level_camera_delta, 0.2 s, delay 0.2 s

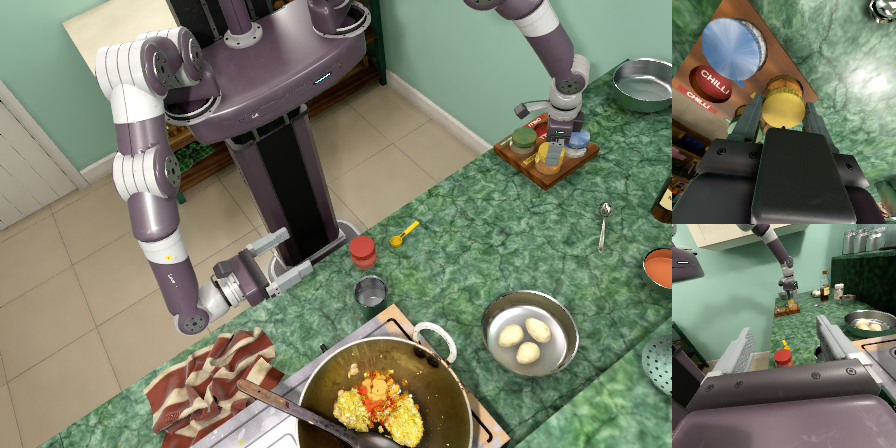R -218 813 544, 85 1 53, 53 0 -85, 86. L 367 970 871, 0 100 0, -28 0 -96, 57. Base. Camera 1050, -13 80 59, 99 16 0

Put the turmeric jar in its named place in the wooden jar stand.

R500500501 L500503500500500500490 B500500500
